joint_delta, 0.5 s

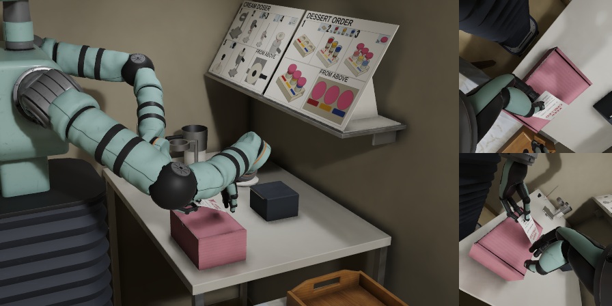R joints 37 53 -40 93 115 -79 -32, 443 -209 156, -1 0 -100, 10 100 0, 16, tips 12 25 104, 18 54 105, 3 54 105. L joints 93 -3 -106 85 82 -81 -37, 387 -120 141, 91 -2 -42, 42 -1 91, 0, tips 13 -34 104, 17 -41 105, 3 -43 104. Torso joints 377. Base. Camera -151 -1417 765, 41 85 -33, 90 -44 1

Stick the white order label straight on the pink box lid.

R527409447505393542579499t500500500i500499500m500500500 L438503524479460470474508t500507500i500490500m500492500 B500500500
